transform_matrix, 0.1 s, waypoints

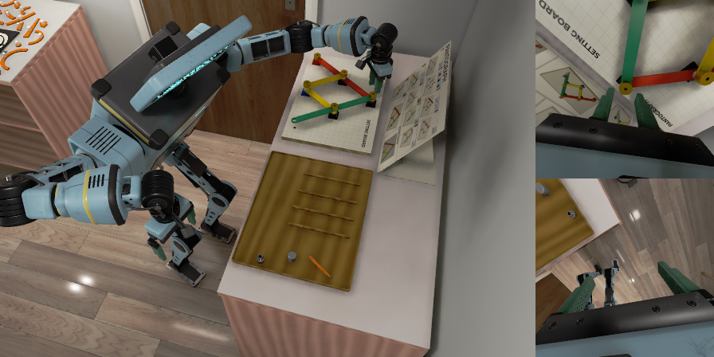R 394 -338 236, 0 0 -100, 0 -100 0, 110. L 552 560 113, 0 0 -100, -74 67 0, 37. Base. Camera 922 -667 1239, -34 48 -80, 84 53 -4
right matrix: 1.000 0.000 0.000 0.394 0.000 -1.000 0.000 -0.338 0.000 0.000 -1.000 0.236; gripper: 0.110
left matrix: -0.667 -0.745 0.004 0.552 -0.745 0.667 0.003 0.560 -0.005 -0.001 -1.000 0.113; gripper: 0.037
base: 0.000 0.000 0.000

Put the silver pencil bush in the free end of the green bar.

right matrix: 1.000 -0.001 0.000 0.394 -0.001 -1.000 0.000 -0.338 0.000 0.000 -1.000 0.236
left matrix: -0.653 -0.757 0.007 0.572 -0.757 0.653 -0.003 0.518 -0.002 -0.007 -1.000 0.112; gripper: 0.038
base: 0.003 0.021 0.032
